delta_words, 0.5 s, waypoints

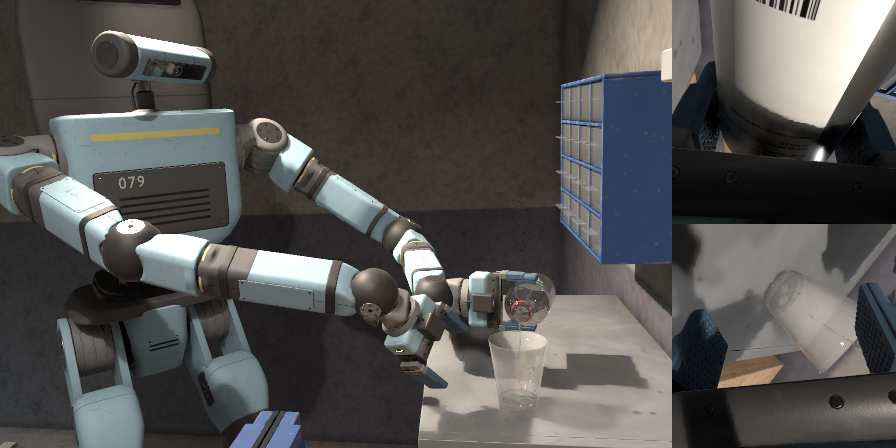R 157 391 973, 66 70 25, 45 -64 62, 94. L 326 341 1068, 92 0 -39, 5 -99 11, 75. Camera 1376, -1 17 99, 100 6 0

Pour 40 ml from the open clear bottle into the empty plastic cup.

R left 1 up 1 L left 1 up 2 tipaway 0 close 10
